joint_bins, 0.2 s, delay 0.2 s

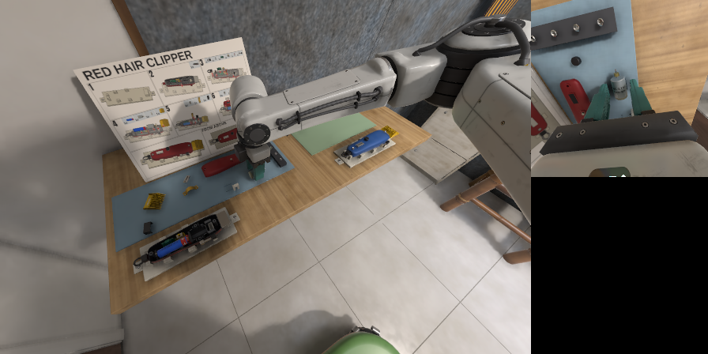R joints 45 90 -105 117 83 -77 -19, 811 34 879, 0 0 -100, -100 -3 0, 37. Torso joints 393. Base. Head -28 54. Camera 506 161 1304, 51 -27 -81, -47 -88 0

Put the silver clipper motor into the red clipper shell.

128 128 128 128 128 128 128 95 128 128 128 128 128 128
